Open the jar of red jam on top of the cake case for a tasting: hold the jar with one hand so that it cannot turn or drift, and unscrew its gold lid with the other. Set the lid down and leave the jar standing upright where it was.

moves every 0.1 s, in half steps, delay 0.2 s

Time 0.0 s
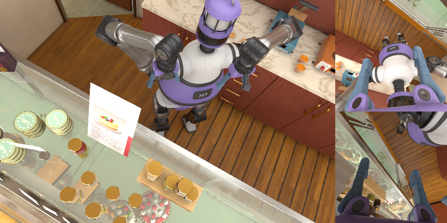C567 R519705368501600500596499527100e465689414 L588706369500600500404500473100e644679419

hold
R492492494497510497500
R480480486494526490500e483512499
R469470477491538481500
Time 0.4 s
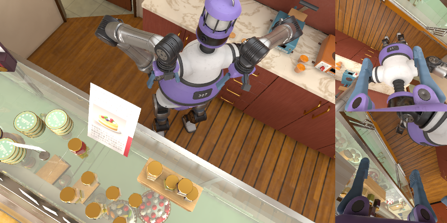C567 R519705368501600500597499526100e465689414 L588706369500600500404500473100e644679419

R461464470490548474500
R458460470493552471500
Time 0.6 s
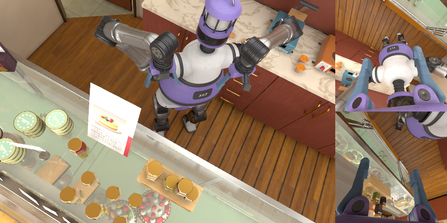C567 R516702366506600497599494514100e464690414 L588706369500600500404500473100e644679419

R460458469496552469500
R458458467498552467500
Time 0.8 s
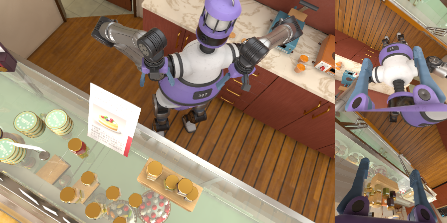C567 R513699363513599493599487500100e461692415 L588706369500600500404500473100e644679419

R458458467499552466500
R458458467501550465500
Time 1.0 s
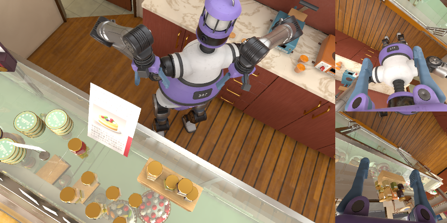C567 R507693359526596486593471476100e460693416 L588706369500600500404500473100e644679419

R457458469505548464500
R457458469508546464500
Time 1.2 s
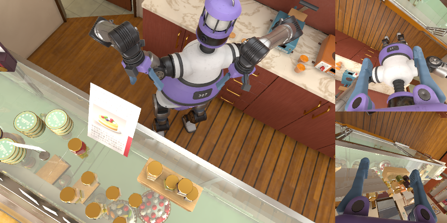C567 R502689355535591481581460458100e458694417 L588706369500600500404500473100e644679419

R457462466510546462500
R453466464512546463500
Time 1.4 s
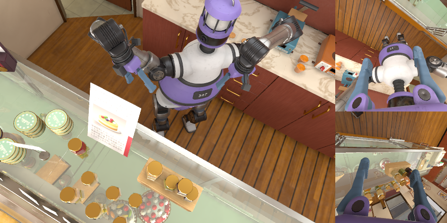C567 R497684352544586476566450443100e457695417 L588706369500600500404500473100e644679419

R450468464515546463500e503498495
R447472464517546461500
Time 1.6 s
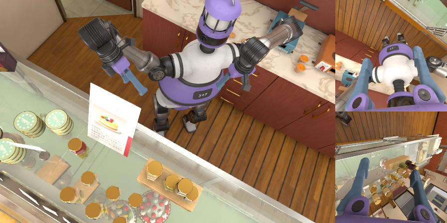C567 R492680348552580471546445431100e457695416 L588706369500600500404500473100e644679419

R445478461518546463500
R439484458521546466500
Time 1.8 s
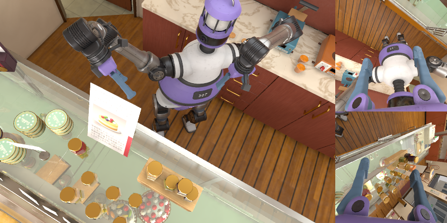C567 R488677345557576467530444423100e457695415 L588706369500600500404500473100e644679419

R435490456519548467500
R432500453521550469500
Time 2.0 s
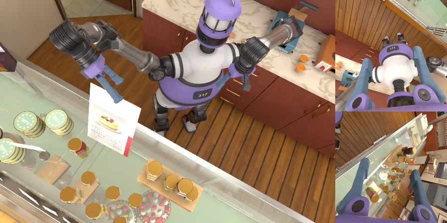C567 R480674339562568461502449414100e457696414 L588705369500600500404500473100e644679419

R427508453522550473500
R421520449521552476500
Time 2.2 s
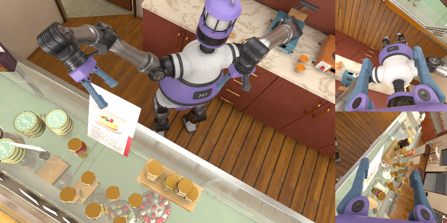C567 R472673334562564455480457412100e457696412 L588706369500600500404500473100e644679419

R416530446523554480500
R414536447522552483500
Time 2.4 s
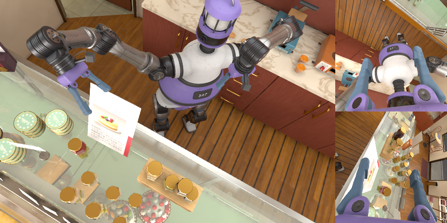C567 R464674329559562448459468415100e457696409 L588705369500600500404500473100e644679419

R418538449519550486500
R426536455516546488500
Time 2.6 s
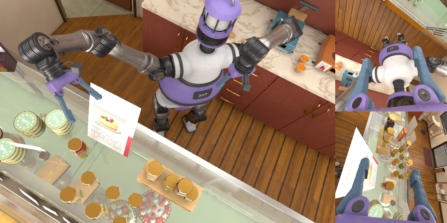C567 R454678323553563443440480423100e457697406 L588706369500600500404500473100e644679419

R437530462514540488500
R451522468511532491500
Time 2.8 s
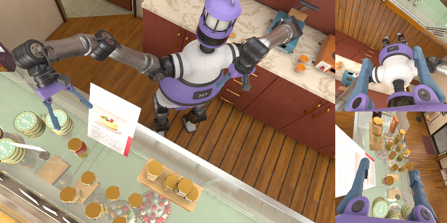C567 R445682317546564438426489434100e457697403 L588706369500600500404500473100e644679419

R463518476508524493500
R477510486505516496500
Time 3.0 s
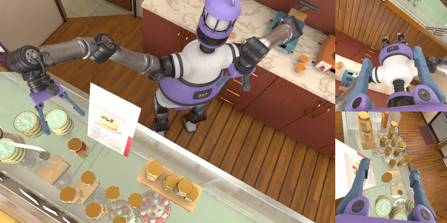C567 R439686314540565436417496445100e457698400 L588706369500600500404500473100e644679419

R490504495
hold
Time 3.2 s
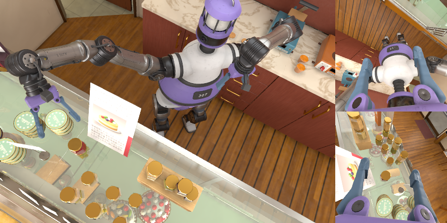C567 R435687311536566434413499451100e457698397 L588706369500600500404500473100e644679419

hold
R498504501
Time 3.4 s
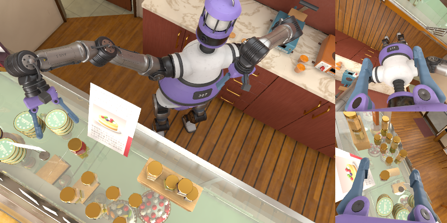C567 R434688311535566434412500453100e457698396 L588706369500600500404500473100e644679419

R495528504504498502500
R491552511510496505500
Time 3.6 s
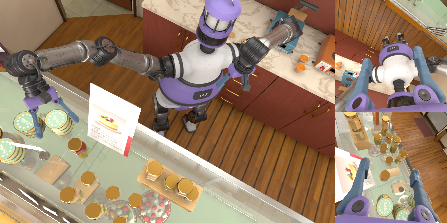C567 R434688311535566434412500453100e457698396 L588706369500600500404500473100e644679419

R489566515511494506500
R489570515511494506500e479514534
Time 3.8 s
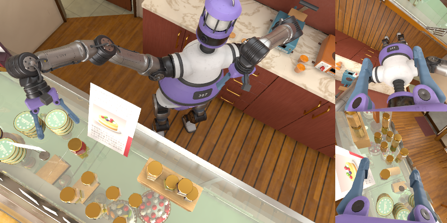C567 R434692312535568436412500452100e456699398 L588706369500600500404500473100e644679419

R489560512510496505500e485510526
R491548511508496503500
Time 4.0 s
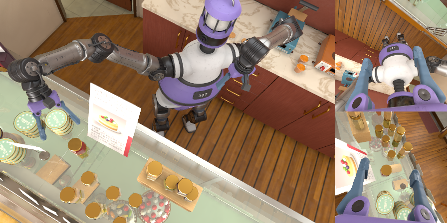C567 R433698313535571439413500450100e453701402 L588706369500600500404500473100e644679419

R494536508507498505500
R497526505505498503500
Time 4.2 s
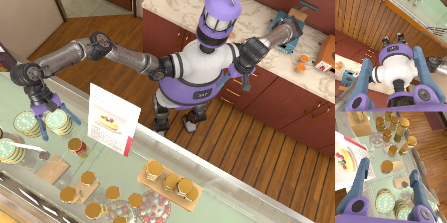C567 R431706315534574443414500449100e451702405 L588706369500600500404500473100e644679419

R498512504
hold
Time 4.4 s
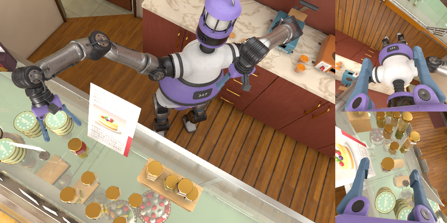C567 R431709315534576444415500448100e450703407 L588706369500600500404500473100e644679419

hold
R506520492500500500492
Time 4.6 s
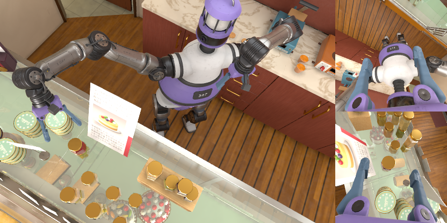C567 R431710316534576445415500447100e450704407 L588706369500600500404500473100e644679419

R514540485500500500483
R515550481
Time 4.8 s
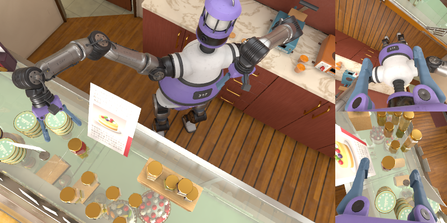C567 R431711315534577445415500448100e450704407 L588706369500600500404500473100e644679419

R514552480500500500487
R513546481
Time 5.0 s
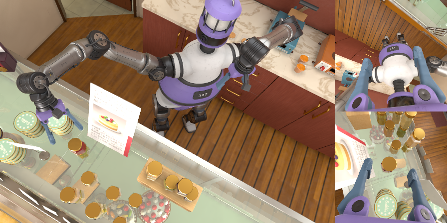C567 R433716314534577445415500447084e449705409 L588706369500600500404500473100e644679419

R510540484500500500497
R508532488
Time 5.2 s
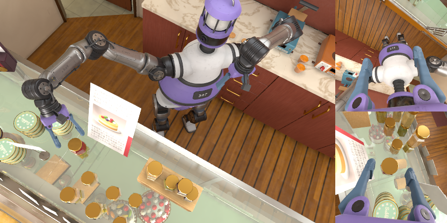C567 R434721312534577445415500447076e447707410 L588706369500600500404500473100e644679419

R506526492
R505518493
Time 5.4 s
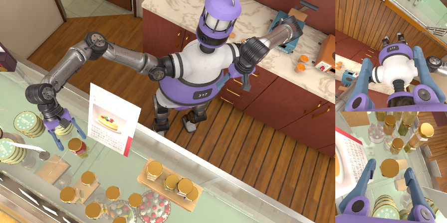C567 R435726309534577446415500447073e446708410 L588706369500600500404500473100e644679419

R503512495
hold
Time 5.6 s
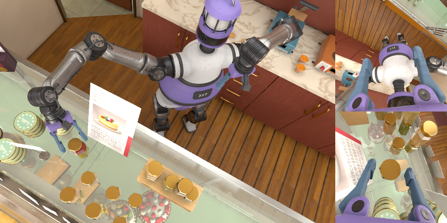C567 R436728309534577445415500447073e445709410 L588706369500600500404500473100e644679419

hold
R500500500500500500460
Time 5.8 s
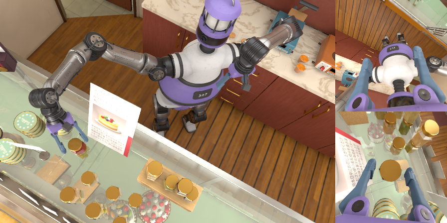C567 R436730308534577445415500447073e445710410 L588706369500600500404500473100e644679419

R500500500500500500460
R500500500500500500460
hold
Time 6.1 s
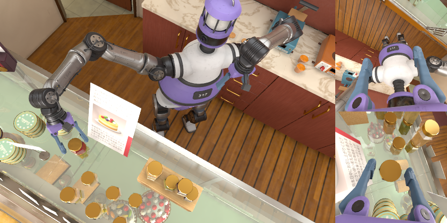C567 R436730308534577445415500447073e445710410 L588706369500600500404500473100e644679419

R500500500500500500460
R500500500500500500490
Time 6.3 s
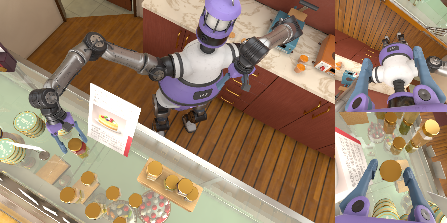C567 R436730308534577445415500447053e445710410 L588706369500600500404500473100e644679419

R500500500500500500490
R500494500500500500490
R500488500
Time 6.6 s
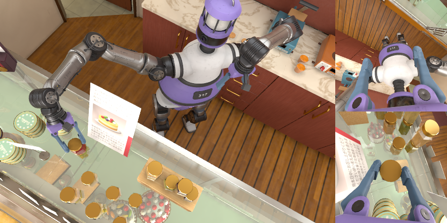C567 R436730308534577445415500447050e445710410 L588706369500600500404500473100e644679419

R500476500
R501470502
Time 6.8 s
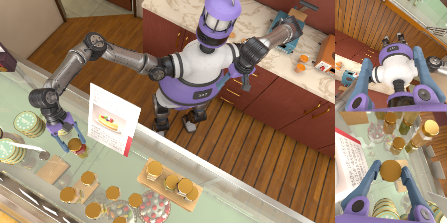C567 R436729308534577446415500447050e445710410 L588706369500600500404500473100e644679419

R501468502
R500474500
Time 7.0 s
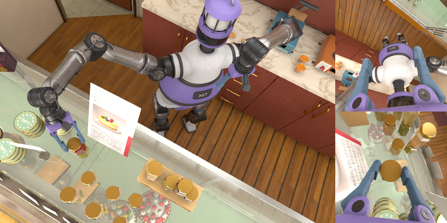C567 R436727308534577446415500447050e446709409 L588706369500600500404500473100e644679419

R500486500
hold
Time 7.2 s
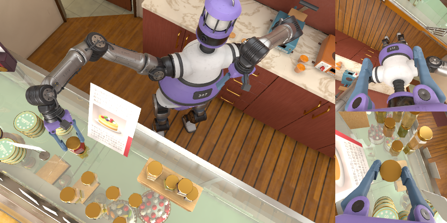C567 R436723308534577445415500447050e447708408 L588706369500600500404500473100e644679419

hold
R505476503 L497502500494506500500
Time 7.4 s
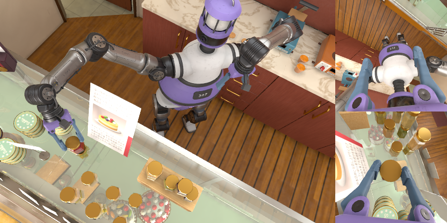C567 R436723308534577446415500447050e447707408 L588706369500600500404500473100e644679419

R510450505 L494506500489512499500
R519430510500498500500 L493510501483516499500
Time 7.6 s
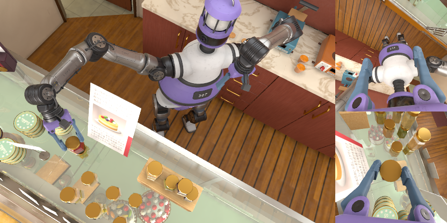C567 R436722308534577446415500447050e447707408 L588706369500600499403500474100e644679419

R530416513500494500500 L490512501477520498500e517498514
R536408517498494501500 L487512501476522500500e527502506
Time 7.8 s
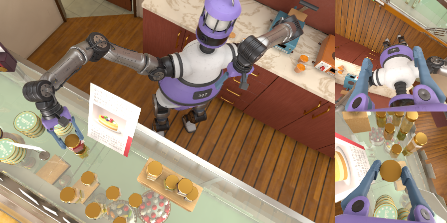C567 R437715309534577446415500447050e449705406 L587707369500600494402499479100e645679420

R540406515498494501500 L486512499474522501500e534504499
R549408513500494500500 L486512499473522502500e537506494
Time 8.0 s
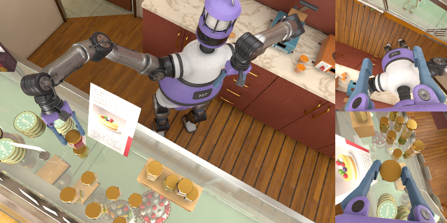C567 R441706310535577446416500445050e452702404 L586708369500599485401498488100e647678422

R559416510500492500500 L486514499474524504500e537510491
R575434506500492500500 L485514498476524505500e538514488
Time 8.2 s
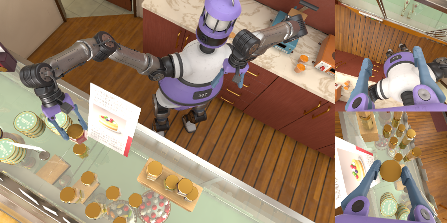C567 R446695312536577447418500443050e457697402 L584709369498597475400497496100e650679422

R588454500500494500500e520484501 L483512499476524505500e539516484
R598476497499494498500e498496513 L484512500476524505500e539516484
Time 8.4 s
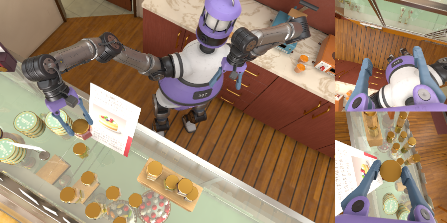C567 R451688313537577448419500441050e462694398 L583711369495595468400496504100e655680421

R600494493499492498500e488506513 L484512500475524508500e539514493
R598508491e487510509 L482512500475524508500e537512500
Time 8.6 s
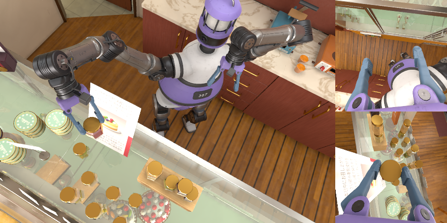C567 R461683313538577449420500439050e465692397 L581712369490591460401495514100e659681419

R600516490499494498500e486510505 L484512500477522510500e534512502
R601524491e483514499 L483512502478522511500e535512504
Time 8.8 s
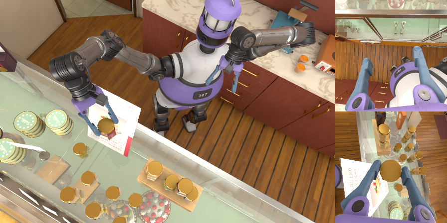C567 R475683312540577450422500437050e464692399 L578714369481585451404494526100e663683419

R600530495500496500500e485512498 L483512502476524513500
R594534508 L482512500476524513500
